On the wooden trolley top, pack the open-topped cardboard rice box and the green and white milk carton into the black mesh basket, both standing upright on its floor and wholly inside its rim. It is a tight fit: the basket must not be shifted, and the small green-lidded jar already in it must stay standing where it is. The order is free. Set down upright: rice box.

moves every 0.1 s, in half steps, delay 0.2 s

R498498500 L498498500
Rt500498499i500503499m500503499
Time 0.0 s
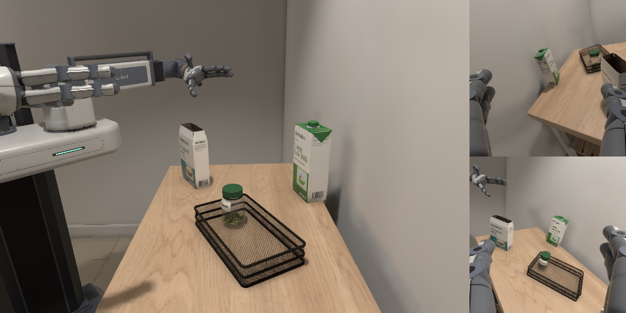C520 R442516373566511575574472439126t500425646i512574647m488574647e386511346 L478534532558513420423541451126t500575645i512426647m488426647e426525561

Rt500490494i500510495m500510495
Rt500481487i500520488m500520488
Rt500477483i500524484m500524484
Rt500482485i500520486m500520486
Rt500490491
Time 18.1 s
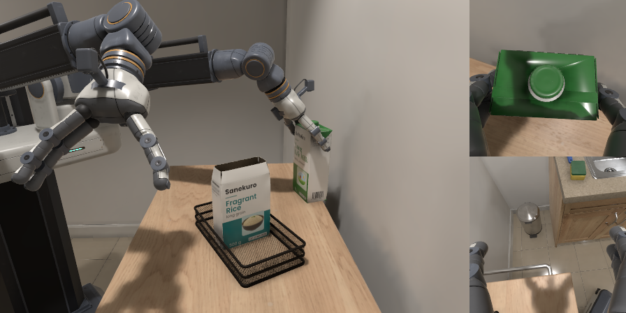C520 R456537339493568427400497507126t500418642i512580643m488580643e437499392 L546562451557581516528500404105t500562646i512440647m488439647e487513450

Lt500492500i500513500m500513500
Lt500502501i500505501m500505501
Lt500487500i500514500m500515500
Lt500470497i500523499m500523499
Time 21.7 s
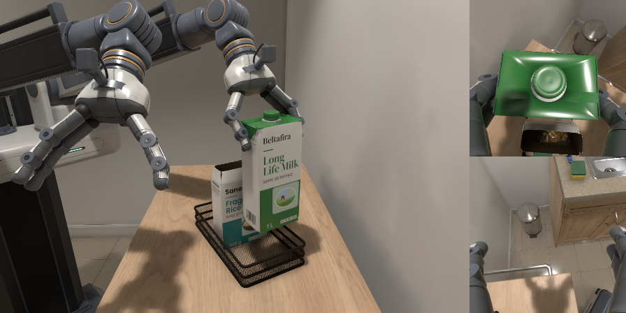C520 R456537339493568427400497507126t500418642i512580643m488580643e437499392 L511540385528581448412500452081t500549646i512451647m488450647e474495430

L494510499
hold
hold
L497494504
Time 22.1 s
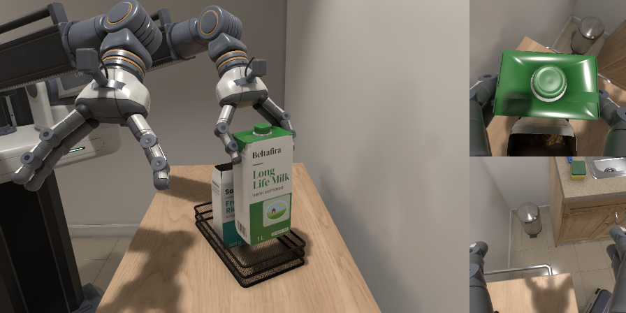C520 R456537339493568427400497507126t500418642i512580643m488580643e437499392 L508545383527581448411500454081t500549646i512451647m488450647e471499429

hold
L497498504
L497504504
L497512504
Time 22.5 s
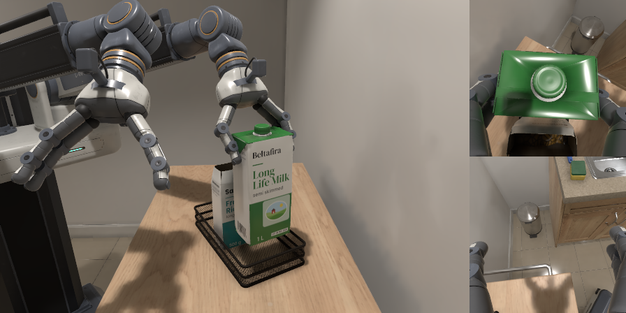C520 R456537339493568427400497507126t500418642i512580643m488580643e437499392 L508545383527581448411500453081t500549646i512451647m488450647e471499429

L497516504
L497518504500500500500
L496522501
L496526501
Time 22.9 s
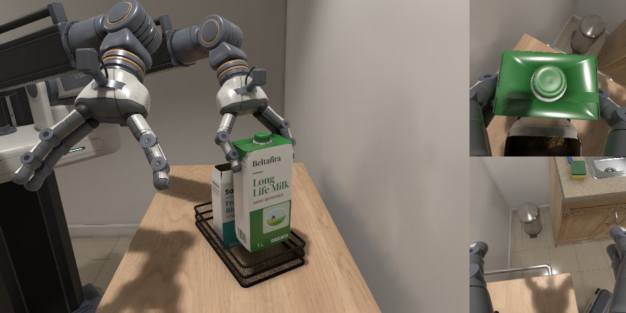C520 R456537339493568427400497507126t500418642i512580643m488580643e437499392 L509549384527581448411500453081t500549646i512451647m488450647e471502429

L496524501
L498520502500500500500
L498518502
L498514502
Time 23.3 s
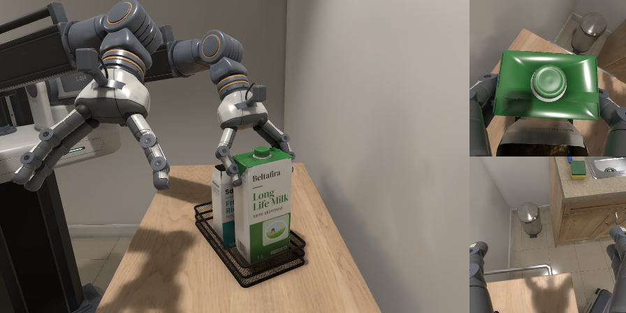C520 R456537339493568427400497507126t500418642i512580643m488580643e437499392 L508556384527581448411500453081t500549646i512451647m488450647e470507429

L496510501
L496508501
L496504501
L498498502
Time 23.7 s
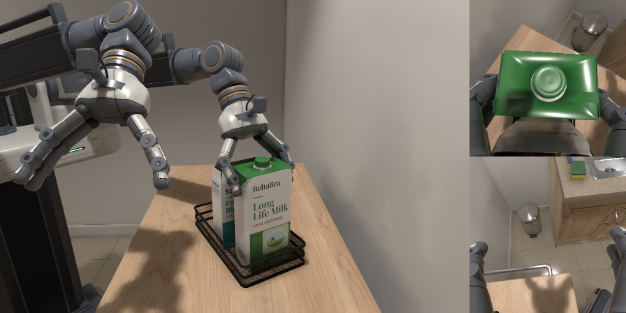C520 R456537339493568427400497507126t500418642i512580643m488580643e437499392 L508560384527581448411500453081t500549646i512451647m488450647e471511429

hold
hold
hold
L498500500t500473497i500524498m500524498
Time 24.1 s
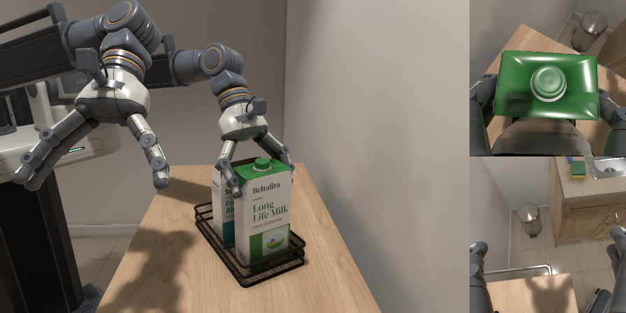C520 R456537339493568427400497507126t500418642i512580643m488580643e437499392 L508560384527581448411499453081t500549646i512451647m488450647e471512429

L498498500t500491500i500508500m500508500
Lt500501500i500499500m500499500
L498496500t500502500i500498500m500498500
L496494499t500502500i500497500m500497500
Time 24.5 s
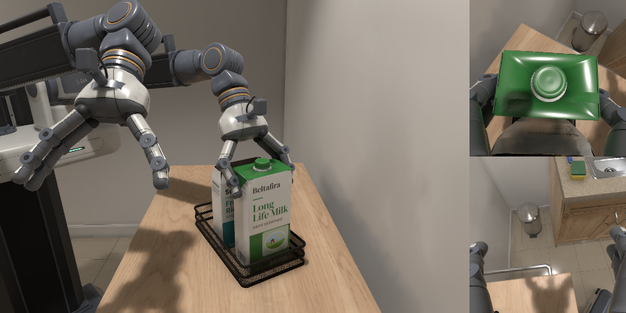C520 R456537339493568427400497507126t500418642i512580643m488580643e437499392 L508561384527581448411499453083t500550645i512450647m488450646e471512429

L496492501t500503500i500497500m500497500
L495480505t500510500i500490500m500490500
L491466513t500509500
L488452522t500506500i500496500m500496500
